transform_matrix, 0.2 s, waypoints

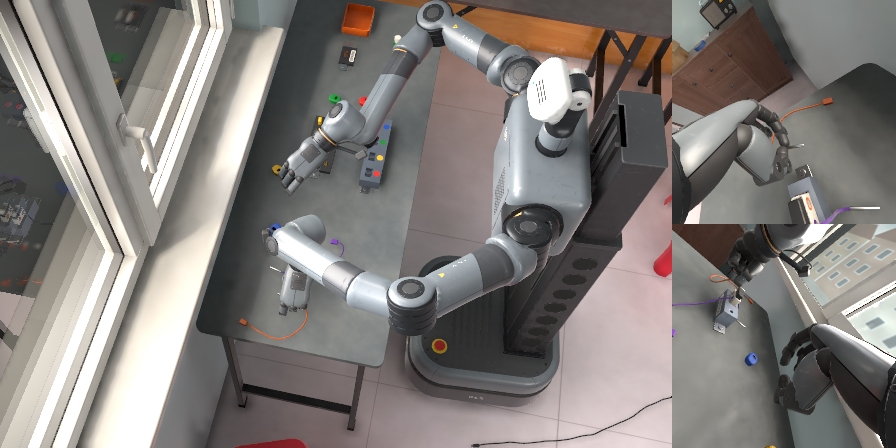R 612 -12 99, 38 10 -92, 50 81 30, 5, tips 17 31 107, 25 61 109, 6 44 74, -13 40 66. L 576 270 41, 7 -14 -99, 1 -99 14, 0, tips 17 -38 107, 24 -52 109, 6 -45 63, -14 -43 56. Base. Camera 426 1022 1776, 3 -49 -87, -99 -12 3
right matrix: -0.776 0.500 0.384 0.612 0.574 0.812 0.102 -0.012 -0.261 0.300 -0.918 0.099; gripper: 0.005; thumb: 0.017 0.031 0.107; index: 0.025 0.061 0.109; middle: 0.006 0.044 0.074; ring: -0.013 0.040 0.066
left matrix: 0.997 0.013 0.070 0.576 0.023 -0.989 -0.143 0.270 0.067 0.145 -0.987 0.041; gripper: 0.000; thumb: 0.017 -0.038 0.107; index: 0.024 -0.052 0.109; middle: 0.006 -0.045 0.063; ring: -0.014 -0.043 0.056
base: 0.000 0.000 0.000

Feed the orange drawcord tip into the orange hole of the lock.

right matrix: -0.776 0.501 0.384 0.612 0.575 0.812 0.102 -0.012 -0.261 0.300 -0.917 0.099
left matrix: 0.995 0.078 0.055 0.539 0.087 -0.976 -0.200 0.274 0.038 0.204 -0.978 0.043; thumb: 0.018 -0.044 0.105; index: 0.023 -0.046 0.106; ring: -0.013 -0.043 0.056
